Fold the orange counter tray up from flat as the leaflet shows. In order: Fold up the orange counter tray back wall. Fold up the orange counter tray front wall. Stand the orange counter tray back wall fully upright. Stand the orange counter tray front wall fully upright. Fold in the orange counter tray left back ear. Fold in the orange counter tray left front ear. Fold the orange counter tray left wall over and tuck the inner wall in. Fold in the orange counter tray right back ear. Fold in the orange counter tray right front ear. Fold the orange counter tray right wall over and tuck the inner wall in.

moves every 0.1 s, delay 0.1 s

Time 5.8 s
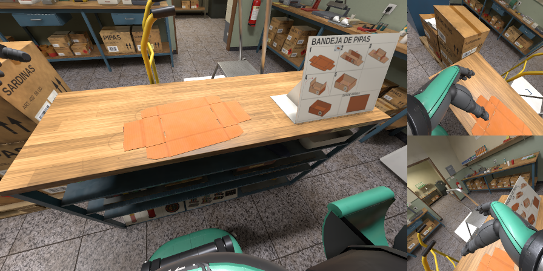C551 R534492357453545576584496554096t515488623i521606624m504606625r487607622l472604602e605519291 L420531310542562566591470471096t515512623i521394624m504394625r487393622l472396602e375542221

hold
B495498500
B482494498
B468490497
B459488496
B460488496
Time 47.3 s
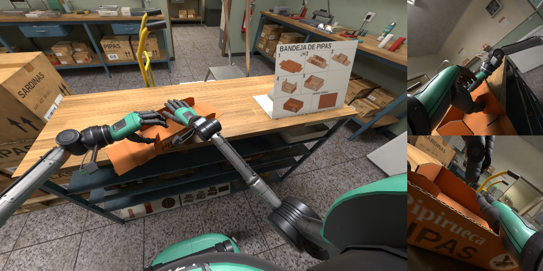C549 R477612362470586541448450569029t556604574i527643596m505653602r482645597l460623585e560603267 L460594330564568537441574466058t516490624i521416625m504416625r487416622l473413609e391581225

Ri500499501r500496505 L460500466502498497500t499501500e486487458
Rr500495505 L462498463502498497500
Rr500496505 L463498463501498498500t499500500e494488457
Ri500500502 L464498463501498498500e503497458
L464500463501498498500e513508460
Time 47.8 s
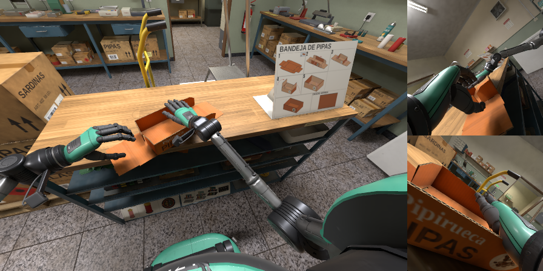C549 R477612362470586540448450569029t556604574i527643596m505653602r482645597l460623585e560603267 L439593313565563542446577466059t515490624i521416625m504416625r487416622l473413609e387576202

Ri500497504e504500500 L464509465500498498500e519512465
L466520469500498498500e517509473
Ri500497504 L473534477501498498500e515510484
Ri499496504 L481546485501499497500e514514496
L489551494501498497500e514518505
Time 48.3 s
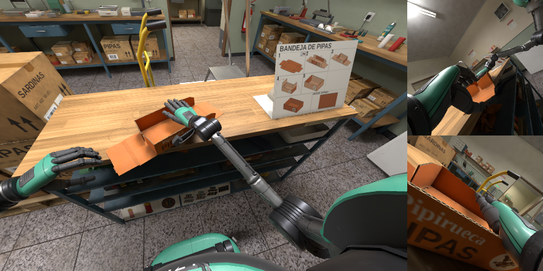C549 R477612362470586541448449569030t556604574i527644596m505653602r482645597l460623585e561603268 L422602297565560547451580466059t515490624i521416625m504416625r487416622l473413609e396582190

Ri499495505 L496549501501498498500e514518510
Rr500495504 L500543503500498499500
Ri500497504 L501534504500498499500
L501520503500499499500
Rr500497504 L501507501
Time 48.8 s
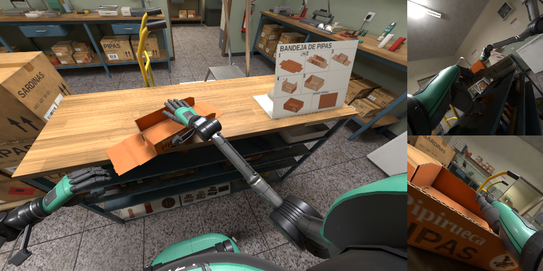C549 R477612362470586541448449569029t556604574i527643597m505653602r482644598l460623585e561603268 L420624297566556551456583466059t515490624i521416625m504416625r487416622l473413609e402590195

Ri500497503r500497503
Rr500497504
Rr500496505
Rr500496504
hold
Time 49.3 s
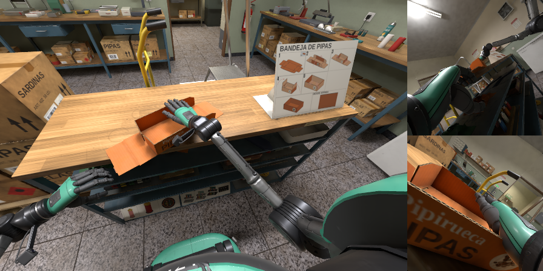C549 R477612362470586541448449569029t556604574i527643597m505653602r482645598l460623585e561603268 L420625297566556550456583466059t515490624i521416625m504416625r487416622l473413609e402590195

L499500502
Rr501495505
Rr501495506
hold
hold
Rr500497504 L511501510
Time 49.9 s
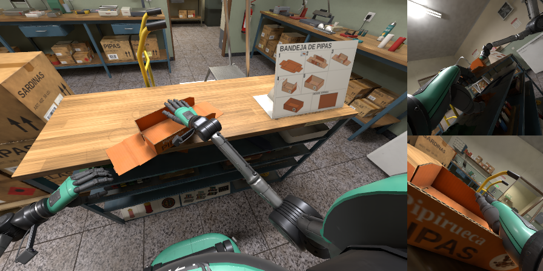C549 R477612362470586541448449569029t556604574i527643597m505653602r483644598l460623585e561603268 L420625297566556550455583466059t515490624i521416625m504416625r487416622l473413609e402590196

L521500518500499500500
L519491516500499501500
Rr500497503 L511479510499500502500e493494497
L507467506498500503500e486486493
L507459506497500503500e484483492
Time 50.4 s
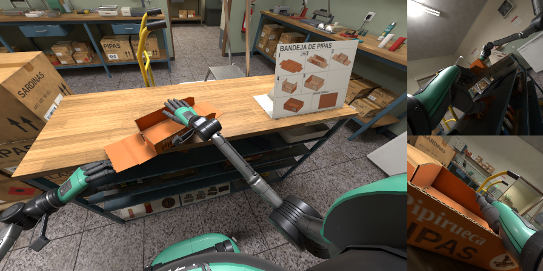C549 R477612362470586541448449569029t556604574i527643597m505653602r483645597l460623585e561603267 L428617303564558550454581465059t515490624i521416625m504417625r487416622l473413609e401589196

Rr500496504 L509457510497500503500e483484497
L513459516497500503500e483486505
L517464522497500504500e483487514
L519470526497500505500m499498500e483487521
Ri499498503 L519477528497500505500
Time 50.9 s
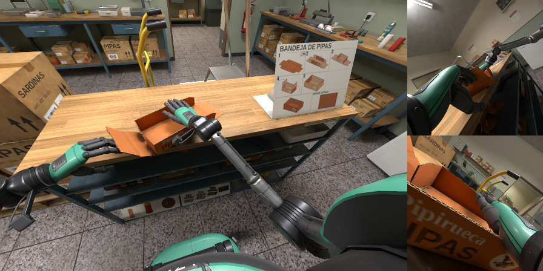C549 R477612362470586541448449569029t556604574i527643597m505653602r483645598l460623585e561603268 L435598312560566546447575460058t515490624i521416625m504417625r487416622l473413609e392581201

L520483528497499504500
L521490527498500503500
Rr499497504 L522495526499501502500
Ri500496504 L524497526498501502500
L526498525497500504500m500499501
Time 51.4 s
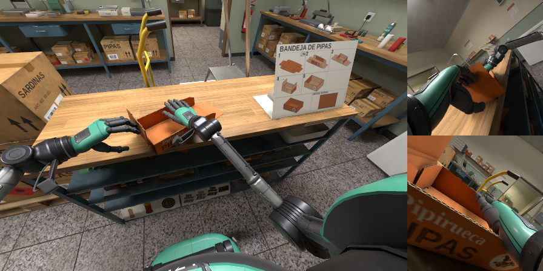C549 R477612362470586541448449569030t556604574i526644596m505653602r482645597l460623585e561603268 L447593326556572542443570457059t515490624i521417625m504416625r487416622l473413609e390581217

Rr500497503 L524499521495500508500
Ri500497503r500496504 L520502517492500511500i500498500
L514504512490500513500m500496501e490479528
L509505509489500515500e492479526
L506505506488499515500
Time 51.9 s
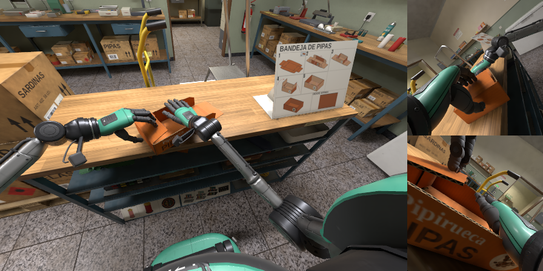C549 R477612362470586541448450569029t556604574i527643597m505653602r482645597l460623585e561603268 L455594333540587530430550449059t515490624i521416625m504415626r487416622l473413609e387573232

Rr500497504 L506506505488499515500t500497500i500503500m500502500r500502500l500503500
L504507503489500515500t500495500i500502500m500501500
L502508503490500514500t501486499i500507500m500504499r500505500l500505500
L500509502490500513500t502474496i500513499m501508499
Ri500498503r501495505 L500510501490500513500t502472494i500517498m501510499r500506500l500505500
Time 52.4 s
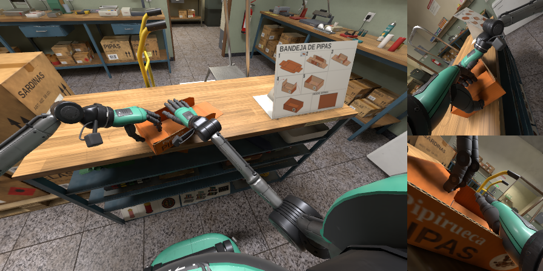C549 R477612362470586541448450569029t556604574i527643597m505653602r482646597l460623585e561603268 L456599334515598512421519442044t516478624i521420625m504419625r487420622l473419609e389568244

L500511501490500513500t501482496i499513498m500507499l500504500
Rr501496504 L501512501490500513500t500484496i499514498m500507499r500505500l500505500
Ri500498502r500497503 L502512502490500513500t501485496i500513497m500506499r500507500l500507500
Ri501499501 L501511502490500512500t501484496i500512498m500506500r500507500l500507500
Ri501498502 L501508502494500508500t501483495m500505499r500506500l500506500
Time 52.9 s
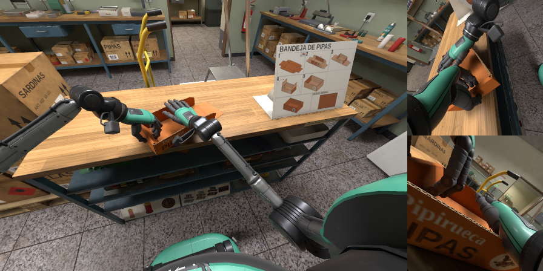C549 R477612362470586541448450569030t556604574i527644596m505653602r482645597l460623585e561603268 L455603333492599494420490440021t516469622i521435623m504431624r487429622l473427609e394565255

Ri500497503 Lt500490498i500503500m500503500r500505500l500504500
Lt500494499i500500501m500500501l500503500
Lt499498500i500498501m500498501
Ri500497503 Lt500495499i500499501
L498506500498500501500t501483494i499507498m500502499
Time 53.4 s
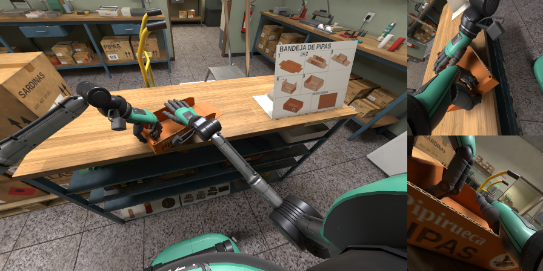C549 R477612362470586541448450569029t556604574i527643597m505653602r482645597l460623585e561603268 L455604333489599492421486440023t516470623i521433625m504432624r487434622l472432609e394565256

Ri500497503 L496505499498500502500t502474490i499513496m500506498
Ri500497504 L496505499i499515495
Ri500496504 L496505499501501498500t502474490i500517495m500508498r500506498l500502500
Ri500497504 L497505500503501496500t502474489i500518495m500509498l500503500
Rr500496504 L497505500504500495500t503473488i499519494m500510497
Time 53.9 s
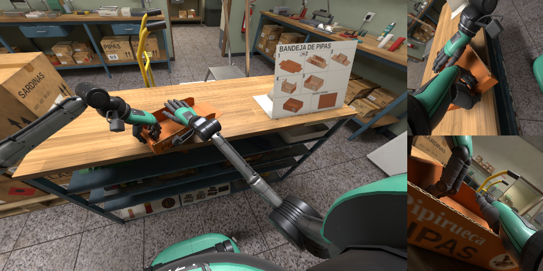C549 R477612362470586541448450569029t556604574i527643597m505653602r482645597l460623585e561603268 L453604333490599493420488441017t516465622i521433624m504433624r487436621l472433609e393565254

L497504500504500494500t503472487i499520494m500510497l500502500
L498504500504500494500t503471487i499520494m500509497r501504499l500502500
L499504501504500494500t503472487i499519494m501508498r501504499l500502500
Ri500497503r501496504 L500502502504500494500m500506499l500503500
L500502502504500494500t502475488i499517494l500503500
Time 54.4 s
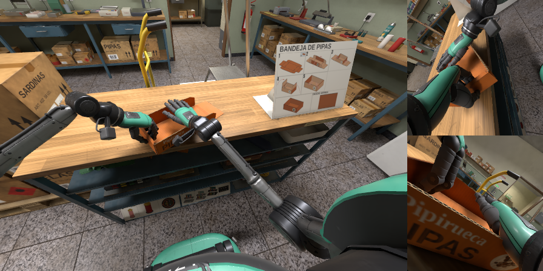C549 R477612362470586541448449569029t556604574i527643597m505653602r482644598l460623585e561603268 L453604332500600500420500440004t516459620i520440624m504440623r488440620l472437609e390567248

Rr501497504 L500503502505500494500i500518493m500507498l500503500
L500503502505500494500t503474487
L500503502504501494500m501507497r500502500
L500503502503501494500
L501503502503500495500
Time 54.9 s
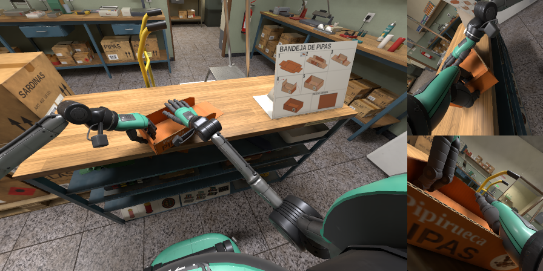C549 R477612362470586541448449569029t556604574i527643597m505653602r482645598l460623585e561603268 L453604332510599508420512441003t516458621i521440624m504440624r488441621l472440609e389569243

Lm500508496r500503499
Lt502476488r500504499
hold
hold
L502504503498500503500t501479490i499516493m501507496
L503506503495500507500t501481492i499515494m501507497
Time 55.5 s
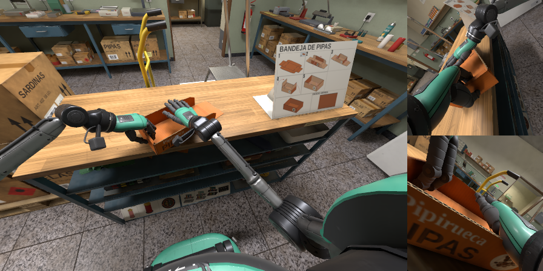C549 R477612362470586541448449569029t556604574i527643597m505653602r482645598l460623585e561603268 L453604332510599508420513441003t516458621i521440624m504441624r488441621l472440609e389569243

Ri500498503 L503508504493500508500t500483493i499514495m500506497
L503509504492500509500t500484493i499513495
L503511503492500509500t500484494
Ri500497503 L502513503492500509500t502480491m500503499r500501500
Lt502480491i499511496
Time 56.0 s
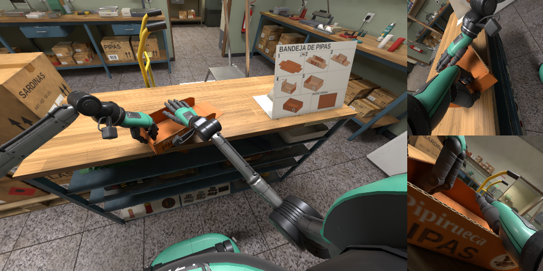C548 R477612362470586541448449569030t556604574i527644597m505653602r482645597l460623585e561603268 L453605333493600496420492440004t516461622i521442624m504442622r488443620l472440609e392567252

hold
L500511501
Le499500500
hold
hold
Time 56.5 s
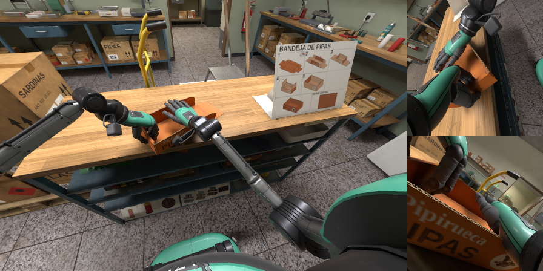C549 R477612362470586541448449569030t556604574i527643597m505653602r482645597l460623585e561603268 L453605333492600495420490440004t516461622i520442624m504442623r488443621l472440609e392565253

R500493501 Lt503476489i500512496r500502500
R500479500 L500510501t504471485i500515494m501504499r500503499
R500468501i500499501r500498502 L500504501t504470485
R500467502i500501498r500502497 L499498501500501500500t504470484m500505498r500503499
R502477502499498499500i500502498r499503496 L496498503500505501500i498516493m500505498
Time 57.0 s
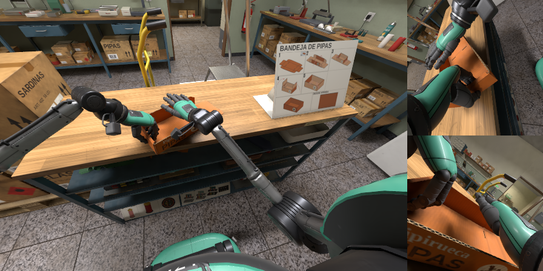C549 R477600362470587540448450570028t556604574i527641599m505653602r483642601l460623585e560601271 L453604332492599495420490441004t517460622i522441624m504442623r487443621l472440609e392565252

R504487501498495498500i500502498 L492498506500510501500t503471484
R507491501498494497500 L491499507499513502500
R508491502498495497500 L491500508499514502500t503469484i500520492m500508497r501504499l500503500
R508491502498495498500r500501500 L491500509499515502500
R508491501497495498500 L490500511499516503500
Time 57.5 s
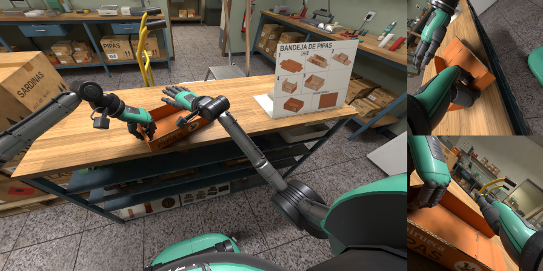C549 R480595362471589534440455566029t556604574i527643597m505653602r482645597l460623585e565598277 L448604336488599496409487461003t518459622i521440625m504442623r488445621l472442609e395563257

R507490501497495498500 L490500511499517503500
R508491502497495497500r501500500 L491500512499517503500
R508491502498494497500r500501498 L492500512499517503500
R508491502498494498500r500501498 L493500513500517503500
R507490501498495498500r500499500 L494500513500517503500
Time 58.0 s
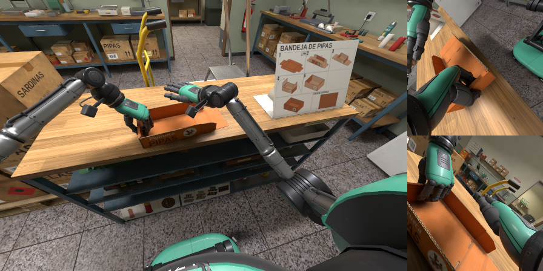C549 R484590363472592527432461562029t556604574i527643597m505653602r482646596l460623585e569593283 L443604342483599499402483491003t518460622i522440625m504443623r488445621l472443609e402560266

R507490501498495498500r500499501 L494500513500517503500
R508491501497495497500 L495500513500516503500t501469483i498522491
R508491502497495497500 L496500513500516503500
R508490502498495498500 L498500512501515503500
R508489502498495498500 L498500511501515504500
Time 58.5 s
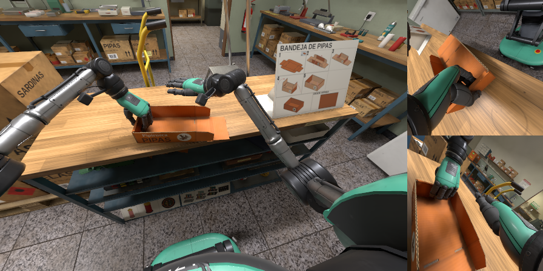C549 R488585363474594521424467556029t556604574i527643597m505653602r482645597l460623585e571588288 L441604350480598505404480520003t518460623i521440625m504443623r488446621l472443609e412555275

R508490501497495497500 L499500511501514504500
R507491501498495498500 L500500510501512503500
R504495501499496499500 L500500506501507502500
R501498500
Lt501468482r500501500
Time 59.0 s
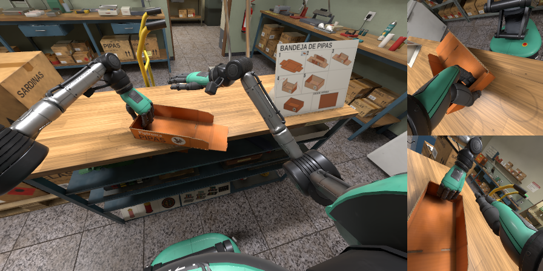C549 R491582364476596517420470552029t556604574i527643597m505653602r482645597l460623585e572585291 L441604354478597509409476535003t518460623i521441625m504443623r488446620l472443609e420551280

hold
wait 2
L500501500
hold
L500501499500501501500
hold
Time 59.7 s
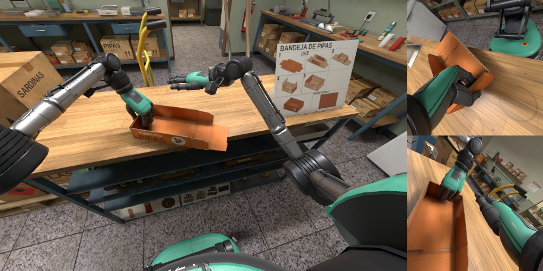C549 R491581363475596517420470552029t556604574i527643597m505653602r482645597l460623585e572585292 L441604354478597509409476535004t518461623i521441625m504443623r488446621l472443609e420551280

Lt500468482
L500500500
R501499500 L500500500501502500500
R502498500501499502500 L501500500501505500500
R503497501502498504500 L501500500500505501500t499482493i499511496m501503499
R504498501501497504500 Lt501500500i500501500m500501500r500499500
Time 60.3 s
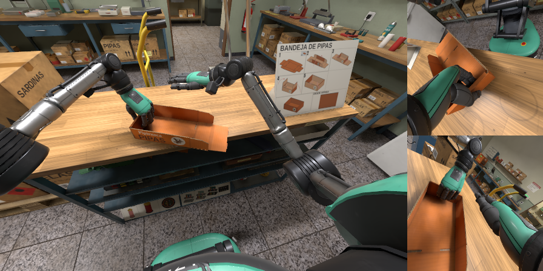C549 R492581364474595517420468551029t556604574i527643597m505653602r482645597l460623585e573585291 L441604354479597511411476539004t517461623i521441625m504443623r488446621l472443609e421550280

R505497501501497504500 L500499500t500501500i500499500m500499500l500499500
R504497501502497504500 L499498500t500501500i500498500m499498500r500498500l500498500
R503497501502497504500 L499492500t500501499i500497500m500497500r500497500l500497500
R504497501501497503500 L500482500t500501499i500497500m500497500r500497500l500496500
R505497501501497503500 L500470499t499509500i500493500m500494501r500490500l500492500
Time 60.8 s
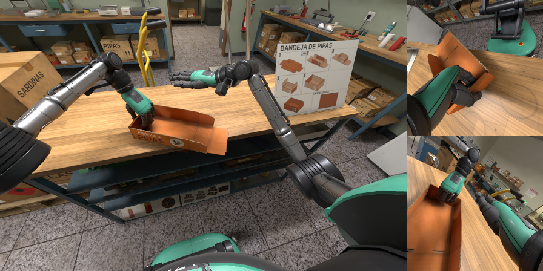C549 R493579364466592518420461545029t556604574i527643597m505653602r482645597l460623585e574586289 L441602354478597511412476540010t518464623i521437625m504441624r488444621l472440609e421549280

R505497501502497504500 L500459499t498508501r500491501l500492500
R504497501502498504500 L502463501501497498500t498507501i500497500m500496501l500493500e495483500
R504497501501498504500 L506478504503490495500i500501500m500498501r500497501l500497500
R504498502501497504500 L507490505504485493500
R504498502501497504500 L507494506504483491500
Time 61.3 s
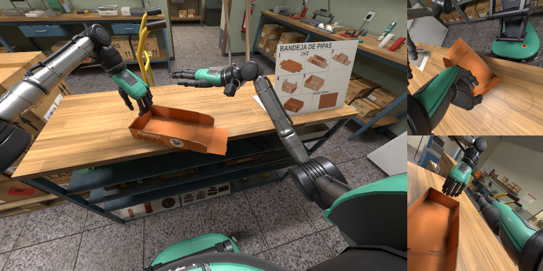C549 R495578365459589519421454540029t556604574i527643597m505653602r482645597l460623585e575587288 L442586355481597512407478531023t516472624i521433625m503435625r488434622l472431609e416545280

R504498501502497503500 L508492506504483491500m501499500
R504497501502497503500 L509492505504484492500
R504497501501497504500 L509494504505484492500
R504497501501497504500 L509498504505483491500
R505497501501498504500 L508500505505483491500
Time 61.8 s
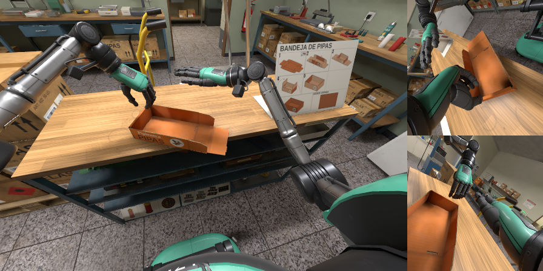C549 R497577366452585519422448534029t556604574i527643597m505653602r482645597l460623585e576588287 L447583358492599515400492500024t516473624i521434625m504434625r488434622l472431609e409551274

R505497501502498504500 L507501505505484492500
R504498501502497503500 L506501505505484492500
R504498501501497503500 L506502506504484492500
R504497501501497504500 L505501506504484491500e489510488
R505498501502497504500 L504501506505483491500
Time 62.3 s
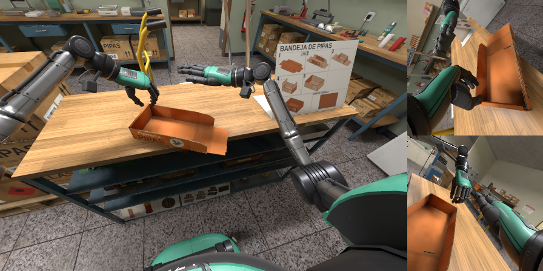C549 R499575366445582519424442529029t556604574i527643597m505653602r482645597l460623585e576588286 L451584361501598522405508470024t516473624i521434625m504434625r488434622l472431609e403558268

R505498502502497504500 L503501506505483492500
R504497502501497504500 L502501506505484492500
R504497501501497504500 L502501506505484492500
R505497501501498503500 L501501506505484492500
R505498501501498503500 L501501506505484492500
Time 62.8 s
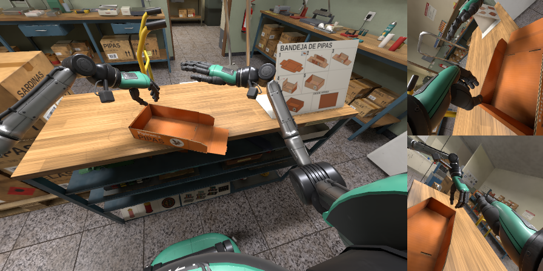C549 R502574367438577518427436523029t556604574i527643597m505653602r482645597l460623585e575589286 L453584365507595531421525444024t516473624i521434625m504434625r488434622l472431609e399563262

R505498501502497504500 L500501506504483492500
R505498501502497504500 L499501506504483492500
R505498501501497503500 L498501505505484492500
R504498501501497503500 L497500505505484492500
R503498500502497504500 L497500505505483492500
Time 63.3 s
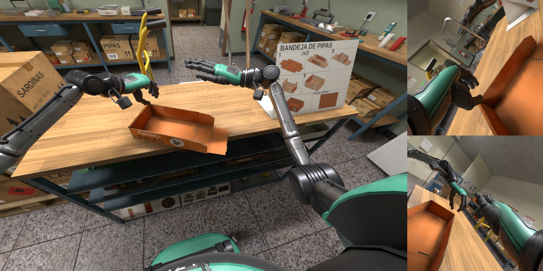C549 R504572368433572517430431518029t556604574i527643597m505653602r482645597l460623585e574589286 L453585368510591541446540426024t516473624i521434625m504434625r488434622l472431609e398569257

R502498500 L497501505505483492500
L496501504505484492500
L495500504504484492500
L494498504504483492500
R500500500500500501500 L494498503504487494500
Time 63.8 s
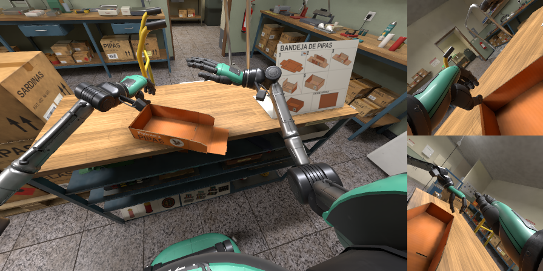C549 R505572368430570517432428515029t556604574i527643597m505653602r482645597l460623585e574589286 L450585371509586551478552417024t516473624i521434625m504434625r488434622l472431609e404578253

L497499501502493497500
hold
hold
hold
Lt504498501i500496501m500499500
Lt527485497i501476501m499487504r499494501l500499500
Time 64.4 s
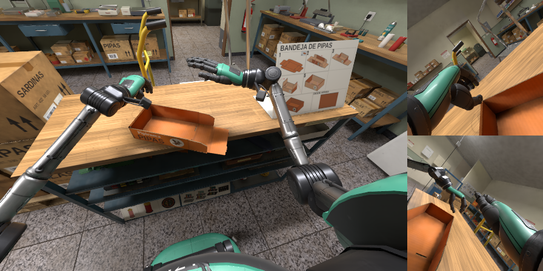C549 R505572368430569517432428515029t556604574i527643597m505653602r482645597l460623585e574589286 L449584372508584554488554417024t516473624i521434625m504434625r488434622l472431609e405581253

Lt546467485i503451493m499460503r498478503l497489500
Lt546450469i505440481m500431489r496450495l491469494
Lt521443457i505448472m501435480r496438483l489456483
Lt497452462i503471479m501454475r497446474l492464482
Lt487471477i501487488l496476482
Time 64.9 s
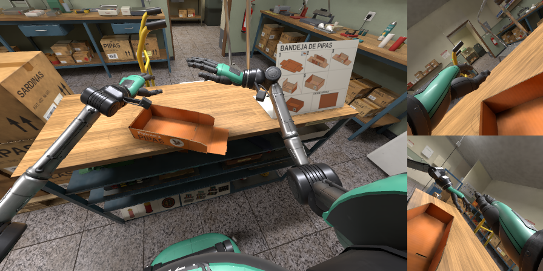C549 R505572368430569517432428515029t556604574i527643597m505653602r482645597l460623585e574589286 L449584372508584554488554417038t569416589i526365605m504361615r484376615l463395600e405581253

L500500500i500495495m500492492r499488489
Lt494497499m500497496r499496496l499494494
Rt503498501i500498502
Rt518481511i498491510m499494506r500498502
Rt521453530i497481518m499479516r502489511l502497504 Lm500499499r500500499
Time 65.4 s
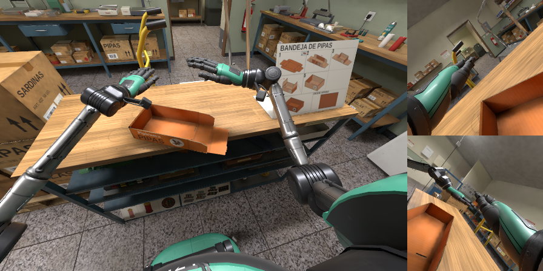C549 R505572368430569517432428515030t557603575i527642598m505653602r482645597l460623585e574589286 L449584372508584554488554417029t556396574i527356597m504347602r482355598l460377586e405581253

Rt500424544i495472521m499471519r504479518l505493508 Lr500499499
Rt457409540i496473517m500462516r504469520l509487513 Lr500500499
Rt441427523i498481510m500473508r503480512l509485513
Rt457456504i499490504m500484503r502485507l506489508
Rt482480497m500495501r501491503l503494505
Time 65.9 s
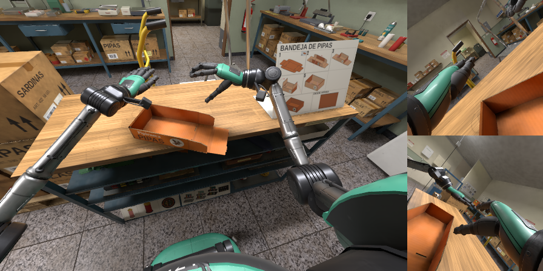C549 R505572368430569517432428515094t529500626i521609623m504609625r487615619l470608599e574589286 L449584372508584554488554417030t556396574i527356597m504346602r482355597l460377586e405581253

Rt491492498i500498501
Rl501499501
hold
R500501500t499504501i500491501m500496500r500496500l501497502 L500505500
R501504499t500509501i500489501m500490500r500491500l501493504 L499520500
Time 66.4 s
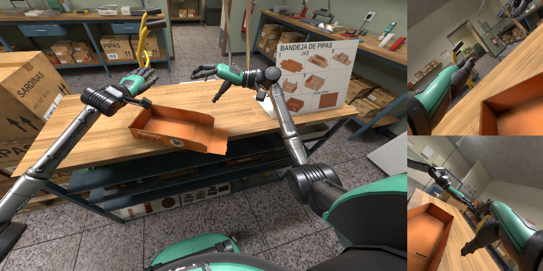C549 R505572368430569517432428515096t515488623i521605624m504607625r488607622l472604602e573589286 L449584372508584554488554417030t556396574i527356597m504346602r482355597l460377586e405581253

R502508499t500509501i500493500m500489500r500489500l501492504 L499534500
R502511500t500507501i500497500m500495500r500496500l500497502 L498540500
R502513500t499502500i500498500r500497500l500498501 L498538500
R503512499500499499500t500508501i500495501m500499500 L499532500
R503510499t499500500i500499500m500500499 L499526500
